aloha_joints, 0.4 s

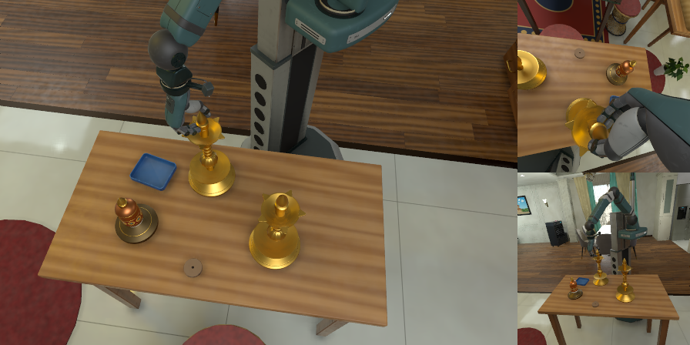R joints 92 39 96 46 3, 58 -490 293, 6 60 -80, -8 -80 -60, 31, tips 15 24 124, 21 69 125, 4 71 126. Torso joints 763. Base. Camera 565 -776 1033, -35 35 -87, 67 74 2
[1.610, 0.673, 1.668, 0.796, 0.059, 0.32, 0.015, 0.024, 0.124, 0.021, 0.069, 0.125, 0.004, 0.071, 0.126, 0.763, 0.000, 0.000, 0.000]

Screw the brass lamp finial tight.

[1.655, 0.616, 1.775, 0.754, 0.954, 0.16, 0.018, 0.041, 0.120, 0.021, 0.059, 0.123, 0.004, 0.062, 0.123, 0.763, 0.000, 0.000, 0.000]
